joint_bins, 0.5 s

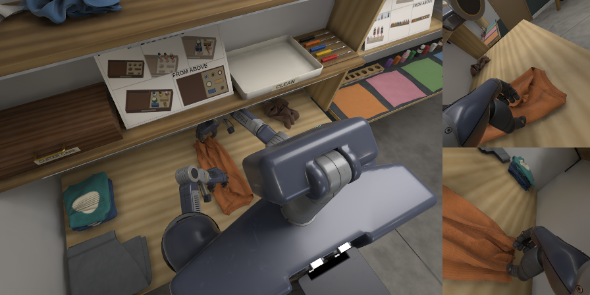R joints 1 56 -29 30 59 -67 -82, 635 -36 71, 12 -1 -99, 12 99 0, 38, tips 15 20 124, 21 73 125, 4 73 125, -12 74 122, -28 76 109. L joints 21 7 -36 103 39 -93 -63, 358 34 82, 0 0 -100, -6 100 0, 38, tips 15 -20 125, 21 -73 125, 4 -73 125, -13 -74 122, -27 -76 109. Torso joints 677. Base. Camera -43 194 1063, 50 -22 -84, -43 -90 -1

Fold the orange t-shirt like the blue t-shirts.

136 120 128 144 120 129 156 106 128 127 128 128 128 128 128 128 128 128 129 128 128 129 128 133 135 137 120 132 134 140 106 128 129 128 128 127 129 128 127 129 128 128 128 128 127 128 128 128 128 128
